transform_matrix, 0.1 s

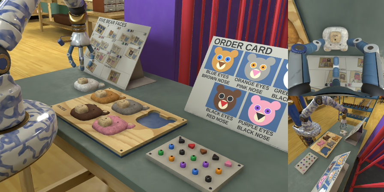R 530 312 107, 0 0 -100, 53 85 0, 62, tips 0 -39 146, 34 19 146, -33 19 147. Base. Camera -158 -793 488, 64 66 -38, 72 -69 0
matrix: -0.846 0.533 0.004 0.530 0.533 0.846 -0.003 0.312 -0.005 -0.001 -1.000 0.107; gripper: 0.062; thumb: 0.000 -0.039 0.146; index: 0.034 0.019 0.146; middle: -0.033 0.019 0.147
base: 0.000 0.000 0.000

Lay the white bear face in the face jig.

matrix: -0.849 0.529 0.004 0.529 0.529 0.849 -0.003 0.311 -0.005 -0.001 -1.000 0.097; gripper: 0.049; thumb: 0.000 -0.036 0.146; index: 0.029 0.017 0.145; middle: -0.028 0.016 0.146
